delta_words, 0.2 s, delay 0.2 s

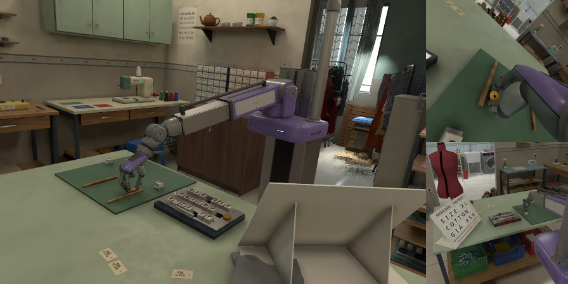R -267 496 1030, 0 100 0, -72 0 -69, 20, tips 15 29 122, 24 63 123, 6 64 122, -9 31 77, -18 32 69. Base. Camera 518, 2 27 96, 100 -8 0

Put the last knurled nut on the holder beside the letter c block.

R left 1 up 11 tipaway 0 close 16t501513496i499494499m500494498r500499495l502498493 B500500500
